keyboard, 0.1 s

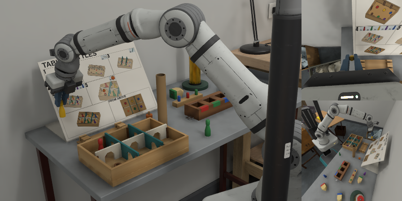R -327 479 1206, -31 89 33, 74 1 67, 14. Camera 641, -2 38 93, 100 5 0

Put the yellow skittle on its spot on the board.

> d22 s7 q1 x14
